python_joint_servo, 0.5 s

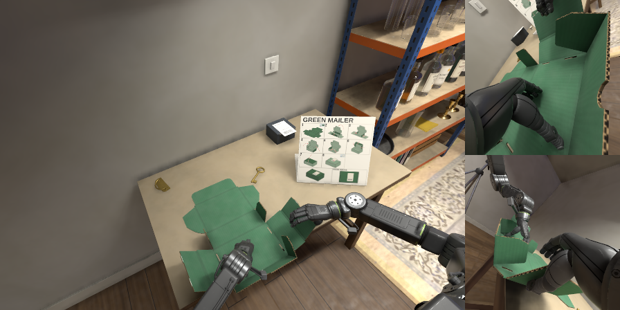R joints 13 54 -27 95 132 -47 -87, 476 -199 864, 25 59 -77, 30 70 64, 55, tips 12 5 105, 18 72 105, 3 73 105, -10 73 102, -23 75 92. L joints 46 29 -72 100 35 -57 28, 492 7 794, 1 -1 -100, -75 66 -2, 81, tips 13 10 103, 18 -89 104, 3 -90 105, -11 -90 102, -23 -87 86. Torso joints 713. Base. Camera 145 184 1672, 67 -30 -68, -47 -88 -8
right.servo_j([0.218, 0.942, -0.472, 1.657, 2.307, -0.815, -1.513])
right.gripper.move(0.055)
right.move_thumb(0.012, 0.005, 0.105)
right.move_index(0.018, 0.072, 0.105)
right.move_middle(0.003, 0.073, 0.105)
right.move_ring(-0.010, 0.073, 0.102)
right.move_little(-0.023, 0.075, 0.092)
left.servo_j([0.809, 0.508, -1.251, 1.749, 0.618, -0.988, 0.492])
left.gripper.move(0.081)
left.move_thumb(0.013, 0.010, 0.103)
left.move_index(0.018, -0.089, 0.104)
left.move_middle(0.003, -0.090, 0.105)
left.move_ring(-0.011, -0.090, 0.102)
left.move_little(-0.023, -0.087, 0.086)
torso.move(0.713)
base.move(0.000, 0.000, 0.000)

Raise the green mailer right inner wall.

right.servo_j([0.659, 0.981, -0.893, 1.849, 1.690, -0.738, -0.733])
right.gripper.move(0.051)
right.move_thumb(0.013, 0.008, 0.105)
right.move_index(0.018, 0.073, 0.105)
right.move_ring(-0.010, 0.072, 0.102)
left.servo_j([0.815, 0.492, -1.261, 1.714, 0.647, -0.999, 0.475])
left.move_thumb(0.013, 0.011, 0.103)
left.move_middle(0.003, -0.090, 0.107)
left.move_ring(-0.010, -0.090, 0.102)
left.move_little(-0.023, -0.088, 0.085)
